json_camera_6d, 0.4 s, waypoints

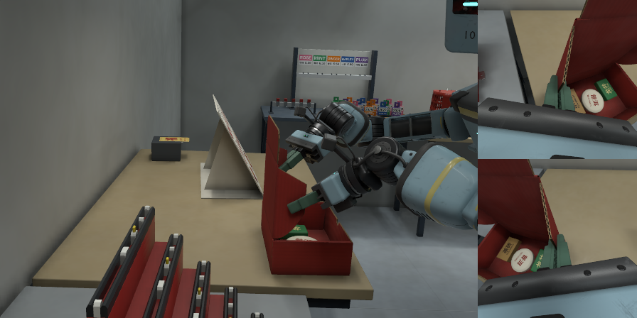R 107 26 1275, -73 63 -28, -51 -23 83, 2. L 113 94 1003, -75 43 51, 48 -19 86, 2. Base. Camera 484, 4 -97 -24
{"right": {"position": [0.107, 0.026, 1.275], "rotation": [-0.455, -0.745, -0.488, -0.512, -0.230, 0.828], "gripper": 0.002}, "left": {"position": [0.113, 0.094, 1.003], "rotation": [-0.465, -0.883, 0.064, 0.476, -0.188, 0.859], "gripper": 0.002}, "base": [0.000, 0.000, 0.000]}

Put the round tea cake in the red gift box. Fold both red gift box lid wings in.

{"right": {"position": [0.111, 0.031, 1.257], "rotation": [-0.540, -0.798, -0.268, -0.107, -0.251, 0.962], "gripper": 0.000}, "left": {"position": [0.117, 0.090, 1.022], "rotation": [-0.535, -0.828, -0.165, 0.063, -0.235, 0.970], "gripper": 0.000}, "base": [0.000, 0.000, 0.000]}
